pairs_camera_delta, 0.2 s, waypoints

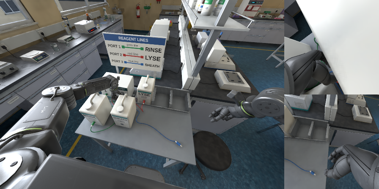R 337 115 452, -52 69 51, 54 -20 82, 28, tips 13 19 104, 20 60 106, 5 60 105, -9 34 56, -18 33 50. L -179 25 793, 58 54 61, 81 -31 -50, 30, tips 12 -19 104, 20 -61 106, 5 -61 105, -8 -34 52, -18 -33 47. Base. Camera 688, 0 -66 -75

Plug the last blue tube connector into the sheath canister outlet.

R: position x=+0 y=+0 z=+0 grip=-1 thumb thumb_x=+0 thumb_y=+0 thumb_z=+0 index index_x=+0 index_y=+1 index_z=-1 middle middle_x=+0 middle_y=+0 middle_z=+0 little little_x=+0 little_y=+0 little_z=+0 | L: position x=-2 y=-13 z=-24 rotation rx=+1.5 ry=+1.6 rz=+1.9 grip=-1 thumb thumb_x=+0 thumb_y=+0 thumb_z=+0 index index_x=+0 index_y=+1 index_z=-1 middle middle_x=+0 middle_y=+1 middle_z=+0 ring ring_x=+0 ring_y=+0 ring_z=+2 little little_x=+0 little_y=+0 little_z=+1 | base forward=+0 left=+0 turn_left=+0.0
